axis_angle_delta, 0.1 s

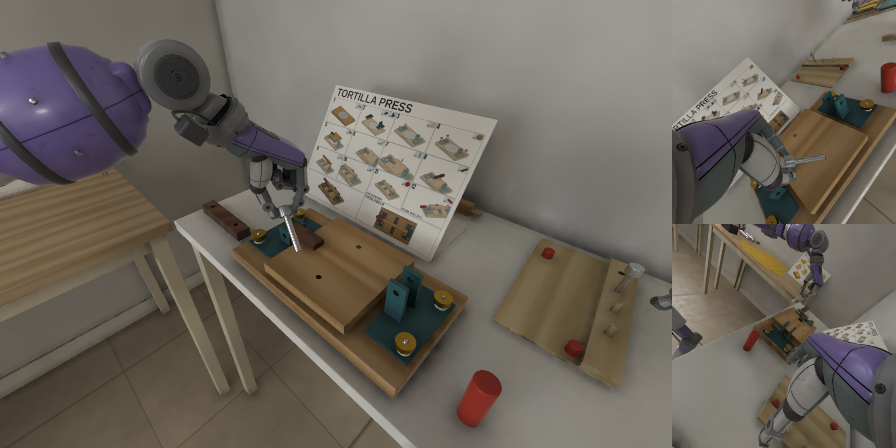R 442 -301 202, 0 0 -100, 26 97 0, 70, tips 15 -12 123, 15 103 125, 6 43 74, -10 40 66. L 543 199 184, 0 1 -100, -66 75 0, 8, tips 16 -30 124, 16 -62 125, 7 -45 62, -10 -43 56. Base. Camera 178 21 444, 78 20 -59, 25 -97 0

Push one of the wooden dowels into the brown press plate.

right position: 0.0 0.1 0.0; gripper: 7.1; thumb: 0.0 0.0 0.1; index: 0.0 0.3 -0.1; middle: 0.0 0.0 0.0; ring: 0.0 0.0 0.0
left position: 0.0 0.1 0.0; rotation: 0.16 0.97 -0.16 0.1; gripper: 0.0; thumb: 0.1 -1.6 -0.5; index: 0.2 1.5 -0.5; middle: 0.0 0.0 0.0; ring: 0.0 0.0 0.0
base: 0.0 -0.3 0.4
